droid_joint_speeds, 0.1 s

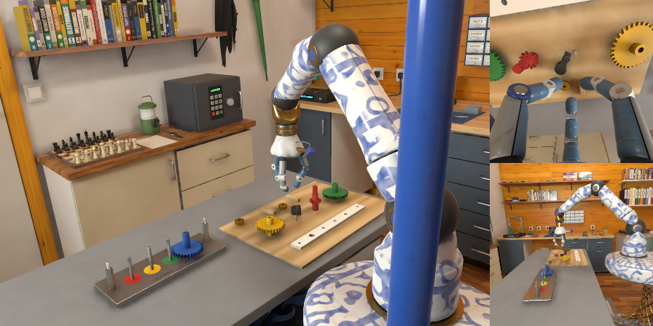R joints -1 38 -13 85 10 58 -84, 564 -73 108, 0 0 -100, 35 94 0, 29, tips 0 -23 146, 20 11 146, -19 11 146. Torso joints 505. Base. Camera -392 524 573, 85 -41 -33, -46 -89 -7

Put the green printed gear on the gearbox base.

[0.41, 0.21, -0.04, -0.42, 0.05, 0.23, -0.26, 0.80, 0.000, 0.000, 0.000, 0.000, 0.000, 0.000, 0.000, 0.000, 0.000, -0.003, 0.000, 0.000, 0.00]
